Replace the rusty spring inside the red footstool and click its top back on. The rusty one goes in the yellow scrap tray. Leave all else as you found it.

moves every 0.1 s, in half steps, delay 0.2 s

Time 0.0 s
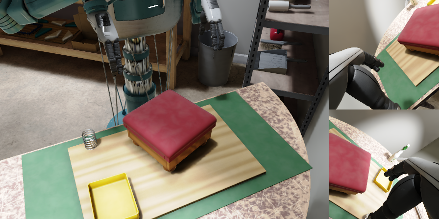C541 R460609430500600500534500406096t515488623i521606624m504606625e382583455 L536618475500600500466500594096t515512623i521394624m504394625e537622546

hold
B502498505
B506494517
B511489533
B517484547
B521480558
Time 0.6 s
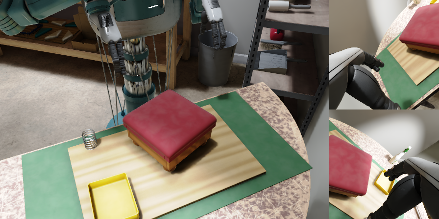C541 R464609428500600500538500407096t515488623i521606624m504606625e383583452 L538618476500600500462500593096t515512623i521394624m504394625e536622546

B524478564
B524478567
B523479565
B521481559
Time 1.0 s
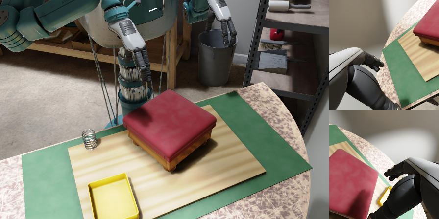C541 R481609417500600500554500416096t515488623i521606624m504606625e396583428 L545618478500600500446500584096t515512623i521394624m504394625e531622547

B518484548
B513488535
B506493520
hold
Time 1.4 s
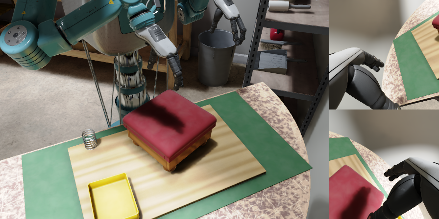C541 R499609410500600500568500426096t515488623i521606624m504606625e415583406 L552618482500600500433500574096t515512623i521394624m504394625e525622548

hold
hold
hold
hold
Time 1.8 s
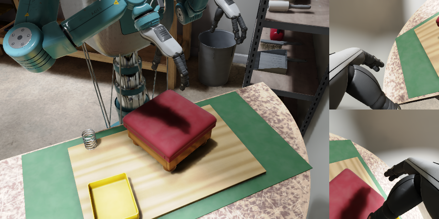C541 R501609410500600500569500428096t515488623i521606624m504606625e419583402 L552618483500600500431500572096t515512623i521394624m504394625e524622548

hold
hold
R500508500e502518504 L500508500e497508499
R500522500e505542509 L500522500e496522497
R502538499e507562510 L502538499e495538496
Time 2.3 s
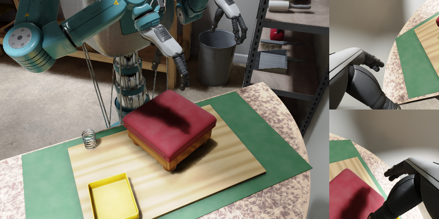C541 R501609410500600500569500428096t515488623i521606624m504606625e419583402 L552618483500600500431500572096t515512623i521394624m504394625e524622548

R502550499e507572510 L501554497501500502500e495546498
R500558500e507576512 L503568496504500503500e494548506
R500550500e506568508 L501562497504500503500e499546503
R500544500500500500500e509562504 L502554499504500503500e502544499
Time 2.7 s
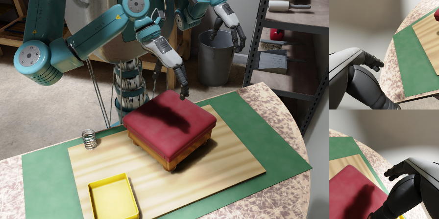C541 R501618410500600500569500428096t515488623i521606624m504606625e420595404 L552628482499600501431499572096t515512623i521394624m504394625e523629548

R500540500e510558501 L504550498502500504500e503544496
R500542500e509560504 L504554498502500504500e502544499
R500540500e511560503 L501552497504500503500e504544498
R500542500e510560506 L501554497504500503500e502544499
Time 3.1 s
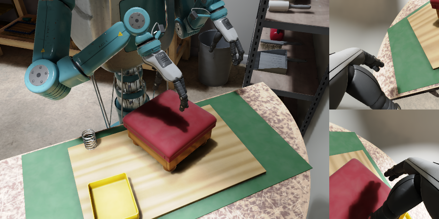C541 R501628410500600500569500428096t515488623i521606624m504606625e421609405 L553640482497600503431496572096t515512623i521394624m504394625e523639548

R500536500e514560504 L502548499e503542496
R498522501e518556504 L502532499501500502500e507540487
Re514534506 L502512499
L500502500
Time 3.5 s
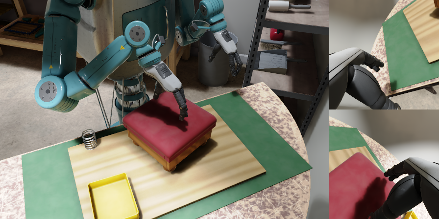C541 R501636410500600500569500428096t515488623i521606624m504606625e423622406 L553651482495600505431493572096t515512623i521394624m504394625e523649548

hold
hold
hold
Le509500504
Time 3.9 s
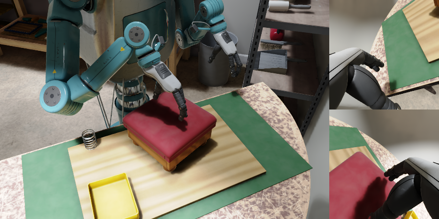C541 R501636410500600500569500428096t515488623i521606624m504606625e425626407 L553651482495600505431493572096t515512623i521394624m504394625e524651546

Le539494518
Le569486531
Le582476535
Le583470532
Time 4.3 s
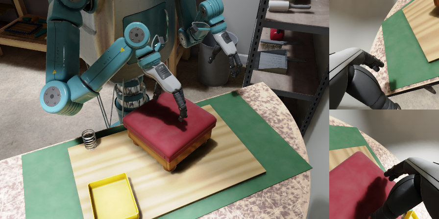C541 R501637410500600500569500428096t515488623i521606624m504606625e425626407 L553651482495600505431493572096t515512623i521394624m504394625e528651548

Le581464529
Le580460525
Le575454521
Le573450517
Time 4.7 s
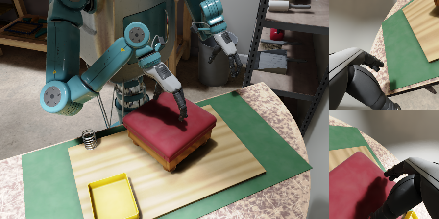C541 R501637410500600500569500428096t515488623i521606624m504606625e425626407 L553651482495600505431493572096t515512623i521394624m504394625e545645555

Le568446513
Le564444509
Le559442504
Le556440502
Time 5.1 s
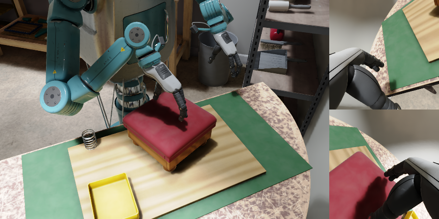C541 R501637410500600500569500428096t515488623i521606624m504606625e425626407 L553651482495600505431493572096t515512623i521394624m504394625e561635558

L499500498e551440498
Le546440496
L500500500e540442494
Le537442494
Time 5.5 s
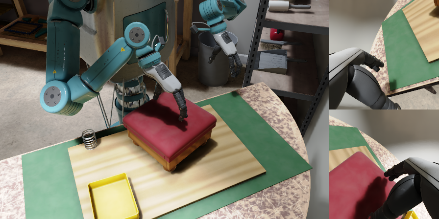C541 R501637410500600500569500428096t515488623i521606624m504606625e425626407 L553651482495600505431493572096t515512623i521394624m504394625e573622558

Le534442491
R500500496502500499500t500504501i500496501m500496500 L500498496500498504500t500496501i500504501m500504500e528448485
R495500487506502499500t500510501i500490501m500490500 L499490482501492511500t500490501i500510501m500510500e518466474
R488500474512504498500t500510501i500488501m500488500 L498484467501484520500t500490501i500512501m500512500e509486466
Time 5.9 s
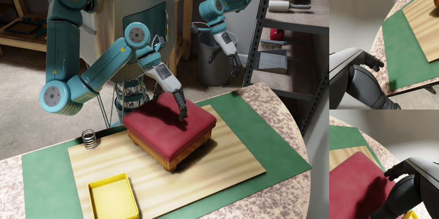C541 R501637410500600500569500428096t515488623i521605624m504606625e425626407 L553651482495600505431493572096t515512623i521394624m504394625e581610557

R484498461519508497500t500512500i500488500m500488500 L496480454500480525500t500488500i500512500m500512500
R479498452522510495500t500512500i500489500m500488500 L494478451499478528500t500488500i500511500m500512500
R479498448524510494500t500512500i500489500m500488500 L496476450500476530500t500488500i500511500m500512500
R479500448526508493500t500513500i500489500m500488500 L497478452502476529500t500496500i500501500m500501500
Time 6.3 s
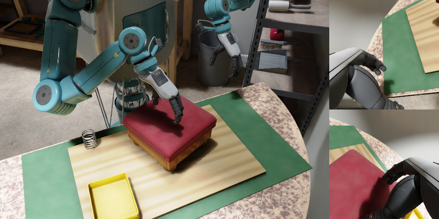C541 R498636404502599511566507426075t515502624i521590626m504592625e420625407 L552648474480598504425482563075t515498624i521409626m504408625e583605550

R479498448525508496500t500512500i500489500m500488500 L495478453502476529500t500485499i500509499m500504499
R476498447525510496500t500510500i500488500m500488500 L494478451499476528500t500498500i500503500m500504500
R476498447524510494500t500509500i500489500m500488500 L494478451499476528500t500498500i500504500
R477500449524510494500t500509500i500494500m500495500 L494478451500476530500
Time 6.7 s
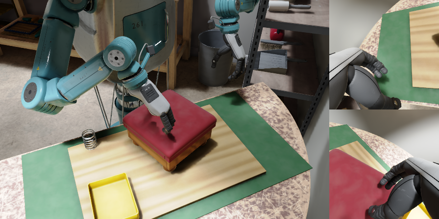C541 R494636394507595529562518424045t515517624i521577626m504577625e413623406 L550643464459591500420464549053t515486624i521419625m504415625e583606541

R477500449524510494500t500503500i500496500m500496500 L495478453500476530500
R479500448525510496500t500504500 L495480453499476528500m500501500
R478500451525510496500t500504499i500495499m500497499 L495480453499476528500
R479500452524510494500t500501500i500499500m500499500 L494480451499476528500
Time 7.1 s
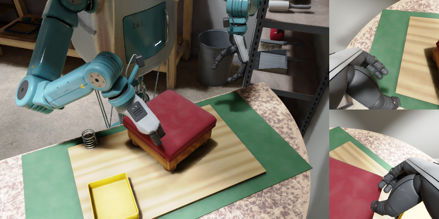C541 R489635383515588545557530424029t515524625i521568626m504568625e409621406 L548637453441580491423447534052t515487624i521420625m504419625e581607533

R480504454524508494500t500501500i500501500 L494480451501476527500
R484510458525508496500 L493480454502476529500
R488516465525510496500i500501500 L492484456500476530500
R490522473525510496500 L492492459499474528500e490506481
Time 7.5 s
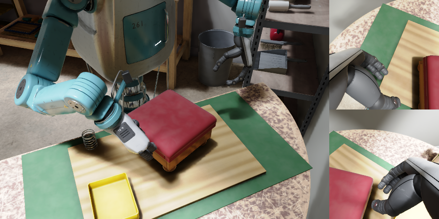C541 R485635374521577560554542427025t515527624i521566625m504567625e410620404 L546633442428566480431431521052t515487624i521420625m504420625e579609525

R494528480524510494500 L491500462499474528500
R498534488524510494500 L489508467500476530500
R502540495525510496500 L487518471500476530500e476536490
R505544502525508496500 L486526474501476527500e473540496
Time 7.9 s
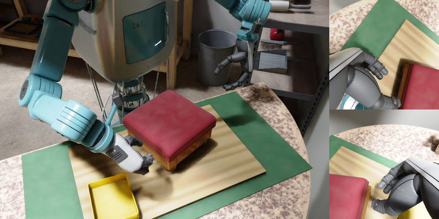C541 R483640369529564572551553432025t515527624i521567625m504567625e412620404 L544631433420550466444417509052t515487624i521420625m504420625e576610521

R507550505525508496500 L484536479501476527500
R509552509524510494500 L485544481499476528500
R510554510524510494500 L483550484500476530500
R510552510525510496500 L483554486500476530500
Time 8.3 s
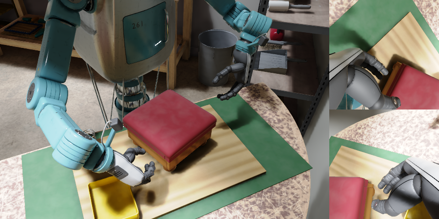C541 R485649370536548580549563440025t515527624i521567625m504567625e415623405 L540636427419533452462407500052t515487624i521420625m504420625e571618520

R510552510523508497500 L482556487501476527500
R510548510520508496500 L482552487500476525500
R506536508516506496500 L485542490499480523500
R505522504511504499500 L489532492501486518500
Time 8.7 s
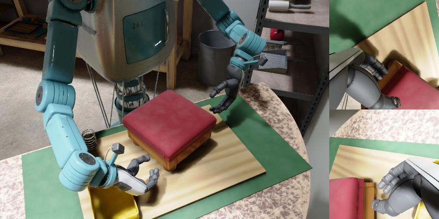C541 R487660372543531585548571449025t515527624i521567625m504567625e420626408 L537647423424517438483402495052t515487624i521420625m504420625e564627523

R503510501504502500500 L494516497500492509500
hold
hold
L500500500
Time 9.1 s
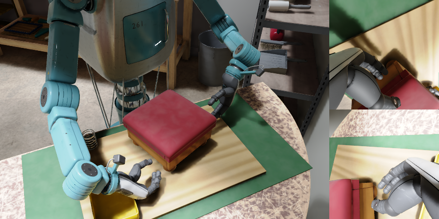C541 R488664373546525585548574453025t515527624i521567625m504567625e422627408 L535652422428508431494400494052t515487624i521420625m504420625e560632525

R502500504 L498502496
R509502509499500498500 L491504491
R517502514 L485504485
R517502516497500499500 L484504483
R515504515 L487502484
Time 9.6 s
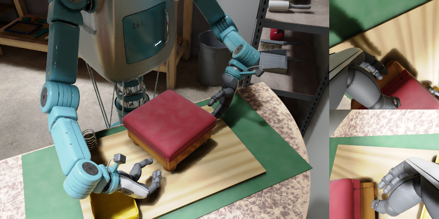C541 R489664374546525585548574452025t515527624i521567625m504567625e422628409 L534653421428509431494400494052t515487624i521420625m504420625e559632525

R514502513 L489500488
R513500511 L490500490t500499500
R514500513 L487500489
R515500515503500501500t500499500i500501500m500501500 L483500486
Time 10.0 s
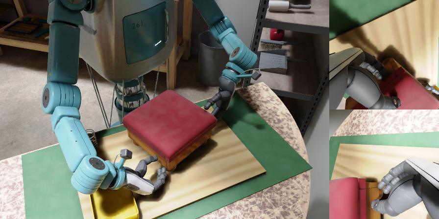C541 R492664377546526585548573451025t515527624i521567625m504567625e422630411 L531653418428509431494400494052t515487624i521420625m504420625e557633522

R520498521506500503500 L478500480
R522498524511498508500t500497500i501505501m500503500 L474498478
R523496526515498510500t500497500i502506501 L472498477i501497501m500497502
R524494528518498513500t501494500i502509502m500504500 Li501496501
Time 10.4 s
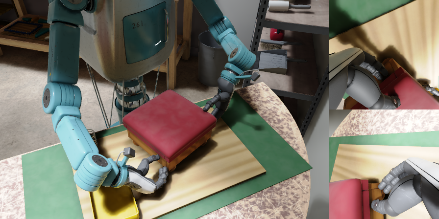C541 R494664377547527584545574451025t515526624i520566624m504568625e422630411 L531654417429511431493401492049t515486624i521423625m504422624e557632520

R524490528518498513500t502493500i503510502 Li501495501m500496502
R524490528517496511500t504490501i503511503m500504500 Li501494502m500495503
R522488529516496509500t505488501i503512502m500503500 Li502493502m500494503
R522490529514496506500t505488501i504511502 L471498479
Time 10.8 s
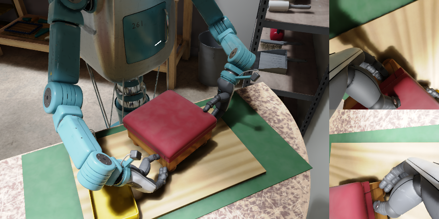C541 R494663377547525585535583456029t512526623i520569624m504572625e424628409 L531654417429513431491401490049t515487624i520424624m504423624e557632520

Rt504491501i504508502 Li502492501m501493503
R523502526508494498500m500501500 Lt500498500
Rt502497500 Li502492501m500493503
Ri504504502 Lt500497500i502491501m500492503
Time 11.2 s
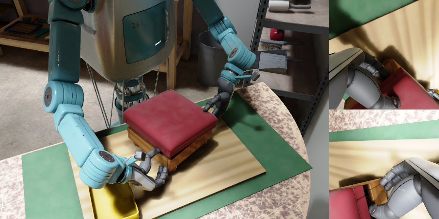C541 R494661377547523585528587461045t516516624i520577625m504574626e425627408 L531654417429513430491401491050t515487624i521423625m504422625e557632520

R522504529t501500500
R520504528507492492500m500502500 L472500481
R510508522503490489500t500499500 L480500488i502490501m500491503
R501512515499490485500 L489500497
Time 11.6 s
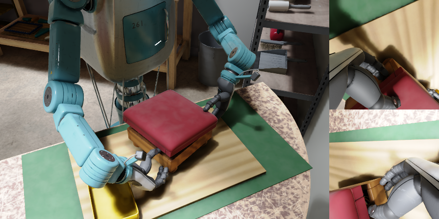C541 R494661377547524585527588460046t517515624i521578625m504575626e425627408 L531654417429513430491401491050t515487624i521422625m504422625e557632520

R493520508496492484500t499499500i502503501 L496498505t499497500
R488522502496494488500 L496498514i500501500
L482498526t500501500i499506500m499494501
Rt499501500i498498499 L470500537i498507499m499502499
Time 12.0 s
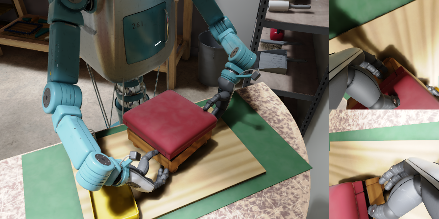C541 R492664378547523585536583458048t516516624i524580627m504577626e424628409 L531653418428510431493401492055t515485624i523413626m505416627e557632521

R500500500499500498500i497496499 L460502544m500506498e500516543
R499500498t499502500 L461500541m500506498
R494500492 L471496527m500504499
R490498490 L483490511
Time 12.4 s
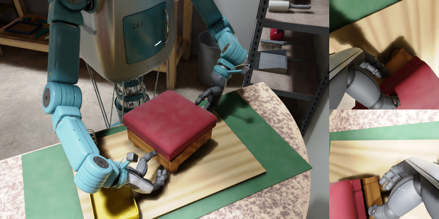C541 R492664377546523586538582457047t515516624i522578626m504577626e423629409 L524653426428509431494400494052t515486624i521420625m504417626e557635528

R493494495 L493484504
R497490499 L498480501
R504490503 L500480500
R505494504 L499482498t500497500i500504500
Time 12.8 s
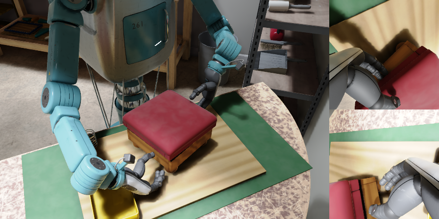C541 R490663376546523586538582457045t515517624i521577626m504577626e423628409 L521651428428509431494400494051t515486624i521420625m504420626e557636531

R505498504 L494488494t500494499m500503499
L490494490t500494499
L489498488t500494500i500504500m500504500
Rt502498501 L489500488t500495500i500505500m500504500
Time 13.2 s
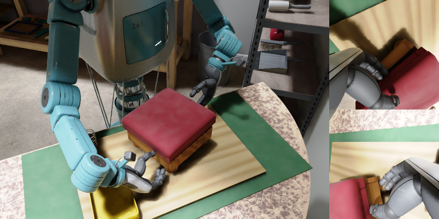C541 R491662376546523585538582457044t514519624i521577626m504577626e423628409 L520648428428509431494400493046t515482624i521422625m504421625e558636530

Lt500495500i500505500m500504500
Rt502497500 Lt500503500i500501500m500502500
Lt500504500
Lt501492499i500506499m500503499
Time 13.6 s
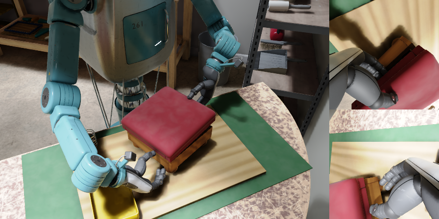C541 R491662377546523586538582457044t514518625i521577626m504577626e423628409 L519647426428509431494400494039t515479624i521425625m504424625e557636528

Lt502476494i500516497m501508498
Lt504463487i500524493m501513496
Lt504463486i499526492m501514496
Lt504463486i499527492m500514496
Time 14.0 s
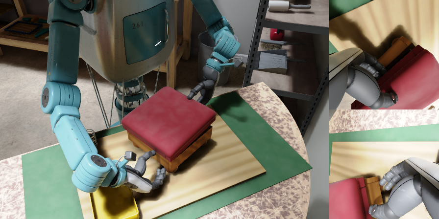C541 R491662377546523586538582457045t515517624i521577626m504577626e423628409 L519647426428509431494400494037t515477624i521426625m504425625e557636528

hold
Lm500514496
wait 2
R492498493497498499500 L499492498499500503500
R485494485495494498500t501495501i500502500m500502500 L500480500494500506500
R482484480486488499500t500497501i500503500m500503500 L505468504490500510500
R483476482476482497500t499499500 L512460514487500514500
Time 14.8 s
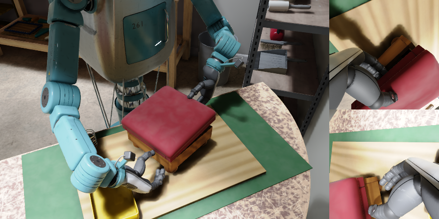C541 R490662376545524586539581457046t516516624i521577626m504577626e423628409 L519646426428507431496400495036t515477624i521427625m504426625e556636528

R483472486470478496500 L522466533488498511500
R484472491470478496500 L533478553494496506500
R481472499470476496500 L545488571497494504500
R478474505470476496500 L554494580498492501500
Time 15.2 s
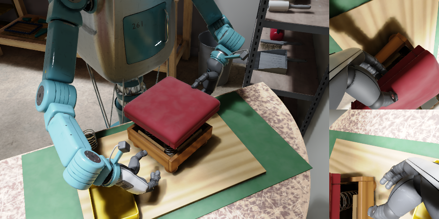C541 R486658372534538586547572449051t515514625i521580626m504580626e421625406 L522639431429497430502400502036t515477624i521427625m504426625e558636533

R477474512472478495500 L555496582498492501500
R475476518472478495500 L553496583498492501500
R476476519472476495500 L553496583498492501500
R477476521472476495500 L553496583498494501500
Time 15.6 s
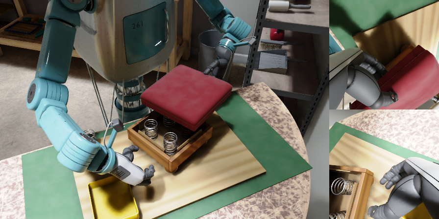C541 R481653374522556580558559444051t515514625i521580626m504580626e415624406 L534638447433497426502400502036t515477624i521427625m504426625e562635551

R476476522470478496500 L555496582499494503500
R476478522470478496500 L555496582499492503500
R476478522472476495500 L551496577498494501500
R476476522472476495500 L544498569498494501500
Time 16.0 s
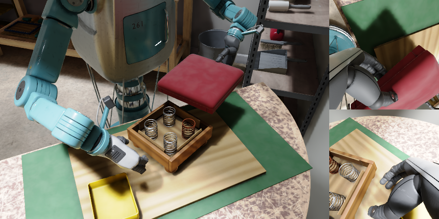C541 R475648378511572569570544443051t515514625i521580626m504580626e406623408 L546637465437497422503400502036t515477624i521427625m504426625e564627571

R478476523472476495500 L534498550
R479478525472478495500 L522498533498498501500
R480480527472478495500 L512498514498498501500
R480478527472478495500
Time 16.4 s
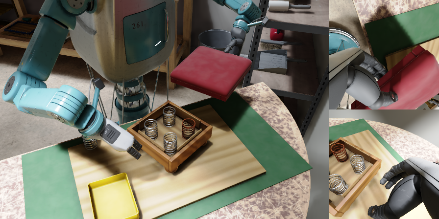C541 R470644382503585553581529448051t515514625i521580626m504580626e398622411 L555637478440497420502400502036t515477624i521427625m504426625e563618587

R481478528470476496500
R484478529471476497500
R488480532473478496500 L498500501
R488480533472478495500 L500500500496500502500
